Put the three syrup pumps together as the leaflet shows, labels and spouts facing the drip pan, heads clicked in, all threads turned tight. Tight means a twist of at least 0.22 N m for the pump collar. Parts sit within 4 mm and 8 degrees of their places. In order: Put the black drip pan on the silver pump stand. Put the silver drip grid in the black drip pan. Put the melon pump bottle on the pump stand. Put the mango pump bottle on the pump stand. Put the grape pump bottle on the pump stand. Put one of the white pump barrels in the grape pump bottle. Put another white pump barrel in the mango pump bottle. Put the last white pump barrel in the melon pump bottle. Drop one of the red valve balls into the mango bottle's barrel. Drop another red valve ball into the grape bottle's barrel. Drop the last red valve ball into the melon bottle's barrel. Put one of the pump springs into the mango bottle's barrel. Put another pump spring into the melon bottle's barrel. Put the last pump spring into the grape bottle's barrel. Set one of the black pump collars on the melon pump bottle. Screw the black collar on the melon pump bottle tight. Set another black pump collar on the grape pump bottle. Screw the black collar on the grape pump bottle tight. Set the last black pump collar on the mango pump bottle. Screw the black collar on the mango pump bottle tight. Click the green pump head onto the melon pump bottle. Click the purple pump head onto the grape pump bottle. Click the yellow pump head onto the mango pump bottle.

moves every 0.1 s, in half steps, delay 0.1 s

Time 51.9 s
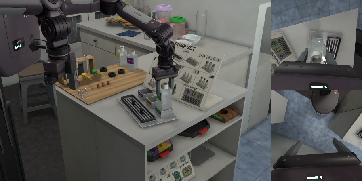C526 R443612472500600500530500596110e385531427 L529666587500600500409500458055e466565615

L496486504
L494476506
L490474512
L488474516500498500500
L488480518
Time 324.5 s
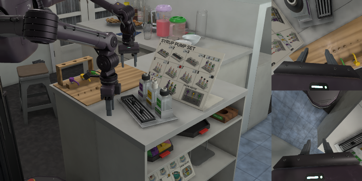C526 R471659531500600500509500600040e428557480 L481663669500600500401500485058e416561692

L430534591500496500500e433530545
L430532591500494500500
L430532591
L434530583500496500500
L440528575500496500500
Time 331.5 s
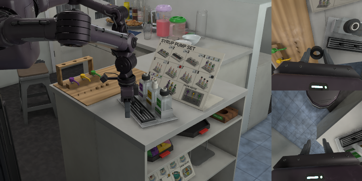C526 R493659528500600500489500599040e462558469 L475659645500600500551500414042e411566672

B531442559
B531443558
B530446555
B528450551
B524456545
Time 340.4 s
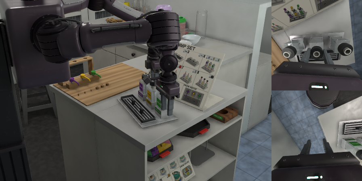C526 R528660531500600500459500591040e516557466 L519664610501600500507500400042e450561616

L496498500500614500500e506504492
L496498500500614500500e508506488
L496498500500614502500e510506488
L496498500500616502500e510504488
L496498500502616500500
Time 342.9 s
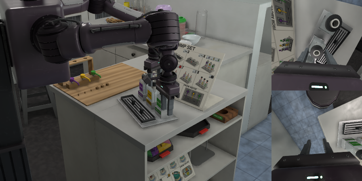C526 R528659532500600500459500591040e516558466 L519664610500600499451499413056e450565617

L496500500500384500500
L496500500500384500500e500520496
L496498500500384500500
L498498498500384500500e506508492
L496498500500384500500e508496492
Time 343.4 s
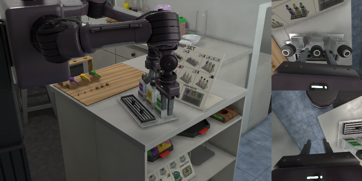C526 R528659532500600500459500591040e516557466 L519664610500600499556499417056e449570618

L496498498502386500500e506498490
L498498500502384500500e508506490
L498498498500384500500e508500488
L496498500500384500500e506500490
L496498500500384498500e506502494
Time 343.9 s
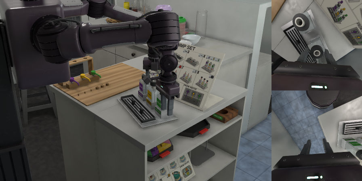C526 R528659532500600500459500591040e516557466 L519664610500600500599500512056e449569618

L496500498500384500500e508506490
L498498500500384500500e510502488
L496500498500384500500e508508492
L498494498500384498500e506500494
L494498500500384500500e508504492
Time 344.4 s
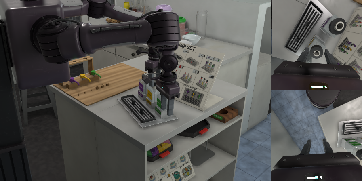C526 R528659531500600500459500591040e516557466 L519664610500600501535500594056e449569618

L496498500500384500500e508504490
L496500498500384500500e508506490
L498498500500410500500
L496500500500456500500
hold
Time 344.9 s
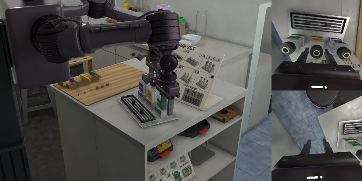C526 R528659531500600500459500591040e516557466 L519664610499600500452499588056e449570617

L496498498
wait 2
L496498500500500500460
L496498500500500500460
L496498500500500500460
hold
L496498498500500500460
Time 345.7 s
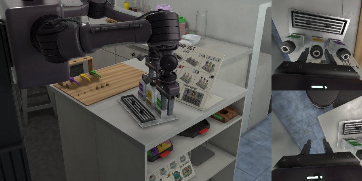C526 R528659532500600500459500591040e516557466 L519664610499600500452499588043e449570617

L498498498500500500490
L498498498500508500490
L496498500500548500490
L496498500500592498500e508478494
L496498500500612500500
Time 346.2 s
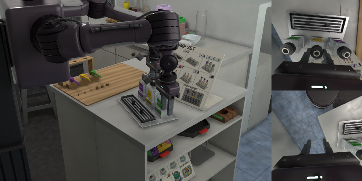C526 R528659532500600500459500591040e516557466 L519664610499600501476499597042e449568617

L498500500500614500500
L498500500500614500500
L496500500500616500500e510474482
L496500500500616500500e508484486
L496498500500614500500e504500494
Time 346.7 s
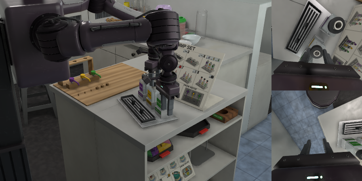C526 R528660531500600500459500591040e516558466 L519664610500600501575499566042e451561615

L496498500500614502500e506506494
L496500500500616502500
L496500498500616500500e506502492
L496500498500614500500e504510498
L496500500500614500500e504512496
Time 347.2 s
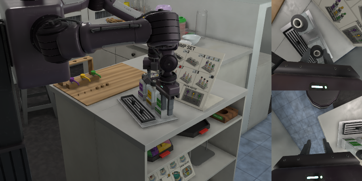C526 R528660531500600500459500591040e516557466 L519664610501600500593499465042e450561616

L496500500500616502500e508506492
L496498500500616500500e508500488
L496498500502616500500e508504488
L496498500502616500500e506510492
L496500500500616500500e506506494
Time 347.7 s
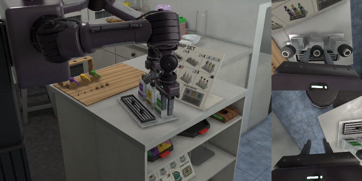C526 R528660531500600500459500591040e516558466 L519664610500600500512499401042e450561615

L496500500500616500500e506506494
L496498500502614500500e506508494
L496498500502614500500e506508494
L498500500500616500500
L498500500500616500500
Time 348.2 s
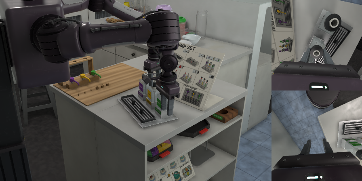C526 R528659532500600500459500591040e516557466 L519664610500600499417500444042e451560615

L496498500502608500500e512486480
L496498500502566500500
L498498500500524500500
hold
hold
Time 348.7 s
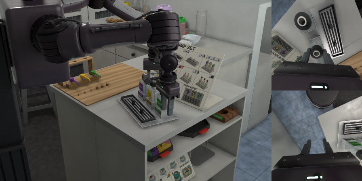C526 R528660531500600500459500591040e516557466 L519664610499600500400499504042e452558613

L496498500500500498514
hold
hold
hold
hold
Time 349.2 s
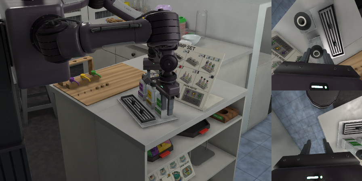C526 R528659531500600500459500591040e516557466 L519664610500600500400500504051e452557613

hold
L498498500500492500500
L498498500500450500500
L496500498500406500500
L494500500500386500500
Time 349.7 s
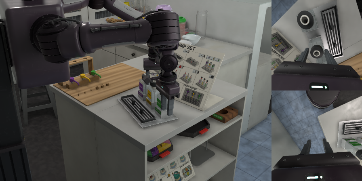C526 R528659531500600500459500591040e516557466 L519664610500600500403500478056e451560615

L496500500500384500500
L498498500500384500500
L496498498500384500500
L496498500500384500500
L496500500500384500500
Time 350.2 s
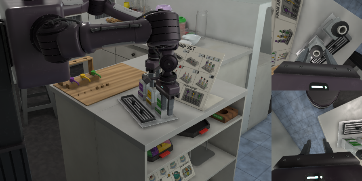C526 R528659532500600500459500591040e516557466 L519664610500600499476499403056e449568618

L496500498502384500500e506518494
L496498500502382500500e506506492
L498496498500382500500e506502490
L498498500500382498500e506502494
L496500498500384500500e508506492
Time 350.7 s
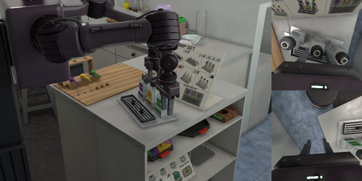C526 R528659532500600500459500591040e516557466 L519664610500600500576500436056e449570618

L496498500500384500500e506506492
L498496500500384500500e508502490
L496500498500384500500e508502490
L496500498500382500500e508502490
L496498498500382500500e506500490
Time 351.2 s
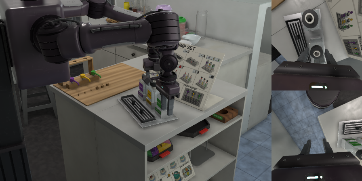C526 R528659532500600500459500591040e516557466 L519665610500600500592500539056e449570618

L496498500500384500500e506504492
L496500500500384500500e506506492
L496498498500382500500e506504492
L496496498500384500500e508502492
L496498498500384500500e508504492
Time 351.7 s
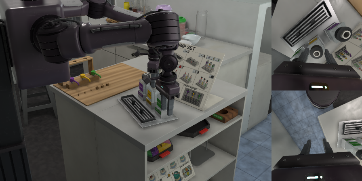C526 R528659532500600500459500591040e516557466 L519664610500600500506500600056e449570618

L496498500500392500500e506502492
L498498500500432500500
hold
L496500498500496500500
hold
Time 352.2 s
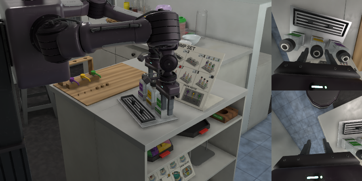C526 R528660532500600500459500591040e516557466 L519664610499600500446500584056e449570617

hold
L496498500500502500460
L496498500500500500460
L496498500500500500460
hold
L496500498500500500460
L496500498500500500490
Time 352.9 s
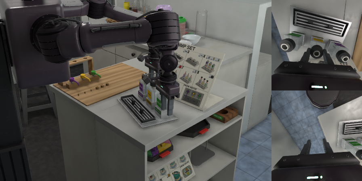C526 R528659531500600500459500591040e516557466 L519664610499600500446500584042e449570617

L496500500500508500490
L496500500500550500490
L496500500500594500500
L496500500500612500500e512476488
L496500500500616500500
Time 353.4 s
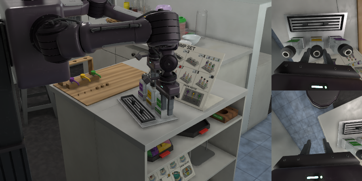C526 R528660531500600500459500591040e516557466 L519664610499600500490500600042e450567617

L496500500500616500500
L498500500500618500500
L496500500500618500500
L496500500500616500500e506494492
L496500500500616500500e504504496
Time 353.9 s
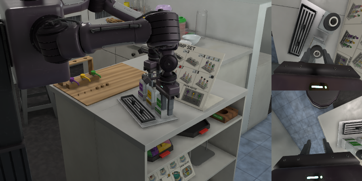C526 R528659531500600500459500591040e516557466 L519665610500600501585499553042e451561615

L496500500500616500500
L496500500500618500500e506502492
L496500500500618502500e506510494
L496500500500616502500e506510494
L496500500500616500500e506506492
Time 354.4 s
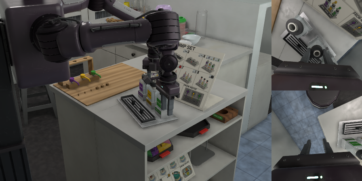C526 R528660531500600500459500591040e516558466 L519665610501600500585499448042e451561615

L496500500500616500500e506506492
L496500500500618502500e508508492
L496500500502618502500e508506492
L496500500502618500500e508506488
L496500500500618500500e508506488
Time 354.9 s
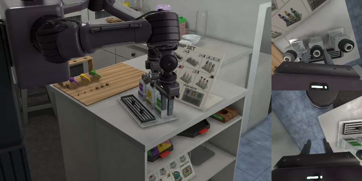C526 R528659531500600500459500591040e516557466 L519665610500600500492500400042e451561615

L496500500500618500500e506510492
L496500500502616500500e506512492
L496500500502616500500e506508494
L496500500500618500500
L496500500500610500500
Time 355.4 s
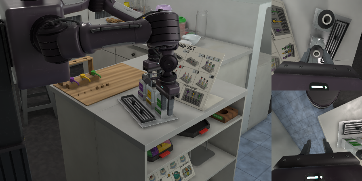C526 R528659532500600500459500591040e516557466 L519665610500600500407500463042e451560615

L496500500502568500500
hold
hold
L498500500500500500500
hold
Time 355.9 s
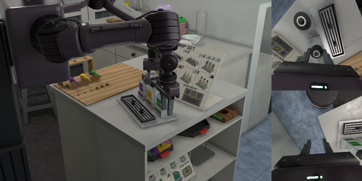C526 R528660531500600500459500591040e516557466 L519665610500600500400500504042e452558613

hold
L496498500500500500514
hold
hold
hold
hold
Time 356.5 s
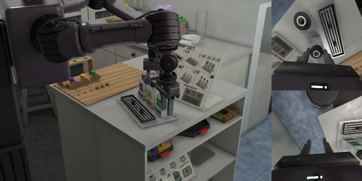C526 R528660532500600500459500591040e516557466 L519665610499600500400499504056e452558613

hold
L498498500500492500500
L498500500500454500500
L496500498500412500500
L496498500502392500500
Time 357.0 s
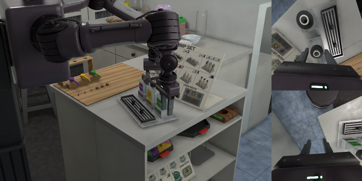C526 R528659531500600500459500591040e516557466 L519665610499600499402499480056e451561614

L496498500502388500500
L496500500500388498500
L498500500500388498500
L496498500500388500500
L496498498500388500500
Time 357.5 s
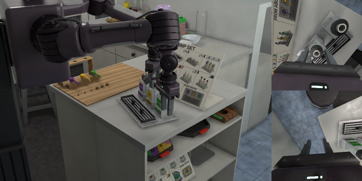C526 R528659532500600500459500591040e516557466 L519665610500600500470500405056e449568617

L496498498500390500500e504520496
L496498498500390500500e506512494
L498498498500388500500e506504490
L496498498500388500500e506502492
L496500500500390500500e508502492
